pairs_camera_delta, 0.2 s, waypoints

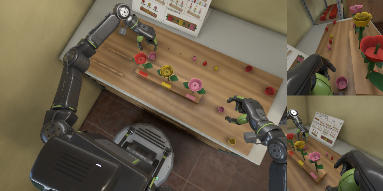R 313 51 716, -35 6 93, 14 -98 11, 31, tips 14 15 125, 15 78 125, 6 43 74, -10 41 66, -22 39 60. L 23 -238 992, 9 55 83, -99 -7 15, 36, tips 15 -12 124, 15 -82 126, 6 -44 74, -10 -40 66, -22 -39 59. Base. Camera 1017, -14 -21 -97

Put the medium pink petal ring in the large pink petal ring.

R: position x=+26 y=+20 z=-12 rotation rx=+0.5 ry=-1.6 rz=+3.4 grip=-1 thumb thumb_x=+0 thumb_y=+0 thumb_z=+0 index index_x=+0 index_y=+0 index_z=+0 middle middle_x=+0 middle_y=+0 middle_z=+0 ring ring_x=+0 ring_y=+0 ring_z=+0 little little_x=+0 little_y=+0 little_z=+0 | L: position x=+8 y=+5 z=+26 rotation rx=+1.4 ry=+0.2 rz=+3.4 grip=+1 thumb thumb_x=+1 thumb_y=+0 thumb_z=+0 index index_x=+0 index_y=-1 index_z=+0 middle middle_x=+0 middle_y=+0 middle_z=+0 ring ring_x=+0 ring_y=+0 ring_z=+1 little little_x=+0 little_y=+0 little_z=+0 | base forward=+0 left=+0 turn_left=+0.0
